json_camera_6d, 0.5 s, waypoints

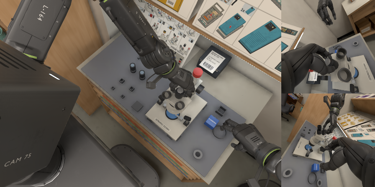R 276 134 600, -7 19 98, -42 -89 15, 45, tips 12 11 104, 20 68 105, 5 68 105, -8 34 55, -18 33 50. L 141 -6 688, 6 40 91, -96 -24 17, 25, tips 14 -20 104, 20 -56 105, 5 -58 105, -8 -34 49, -18 -33 44. Base. Camera 883, -5 -42 -91
{"right": {"position": [0.276, 0.134, 0.600], "rotation": [-0.904, 0.403, -0.140, -0.421, -0.895, 0.148], "gripper": 0.045, "thumb": [0.012, 0.011, 0.104], "index": [0.020, 0.068, 0.105], "middle": [0.005, 0.068, 0.105], "ring": [-0.008, 0.034, 0.055], "little": [-0.018, 0.033, 0.050]}, "left": {"position": [0.141, -0.006, 0.688], "rotation": [-0.284, 0.883, -0.373, -0.957, -0.238, 0.166], "gripper": 0.025, "thumb": [0.014, -0.020, 0.104], "index": [0.020, -0.056, 0.105], "middle": [0.005, -0.058, 0.105], "ring": [-0.008, -0.034, 0.049], "little": [-0.018, -0.033, 0.044]}, "base": [0.000, 0.000, 0.000]}

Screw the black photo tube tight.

{"right": {"position": [0.276, 0.134, 0.600], "rotation": [-0.904, 0.403, -0.140, -0.422, -0.894, 0.149], "gripper": 0.045, "thumb": [0.012, 0.010, 0.104], "index": [0.020, 0.068, 0.105], "middle": [0.005, 0.068, 0.105], "ring": [-0.008, 0.034, 0.054], "little": [-0.017, 0.033, 0.049]}, "left": {"position": [0.142, -0.007, 0.687], "rotation": [-0.762, 0.608, -0.224, -0.646, -0.684, 0.339], "gripper": 0.010, "thumb": [0.014, -0.040, 0.099], "index": [0.019, -0.046, 0.102], "middle": [0.005, -0.048, 0.102], "ring": [-0.008, -0.035, 0.048], "little": [-0.018, -0.034, 0.044]}, "base": [0.000, 0.000, 0.000]}
